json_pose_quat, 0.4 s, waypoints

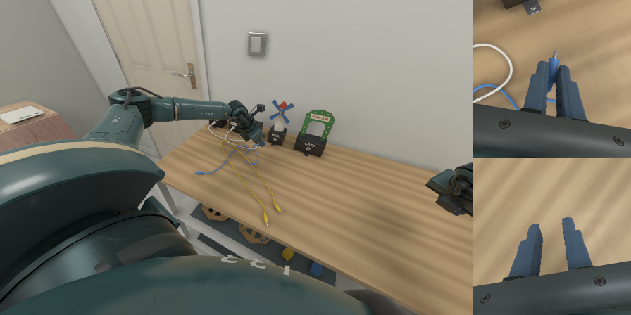R 634 -239 115, 52 -32 -80, -53 -85 -1, 24. L 588 329 78, 52 -24 -82, -43 -90 -1, 11. Base. Head 40 42. Camera 93 54 494, 57 48 -67, 64 -77 0
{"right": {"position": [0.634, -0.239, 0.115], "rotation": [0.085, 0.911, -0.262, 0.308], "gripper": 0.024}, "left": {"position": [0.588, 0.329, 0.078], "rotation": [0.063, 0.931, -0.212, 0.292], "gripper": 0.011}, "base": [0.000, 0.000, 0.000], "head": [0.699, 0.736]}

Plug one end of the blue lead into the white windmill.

{"right": {"position": [0.634, -0.239, 0.116], "rotation": [0.085, 0.911, -0.261, 0.307]}, "left": {"position": [0.632, 0.315, 0.066], "rotation": [0.000, 0.955, 0.004, 0.298], "gripper": 0.000}}
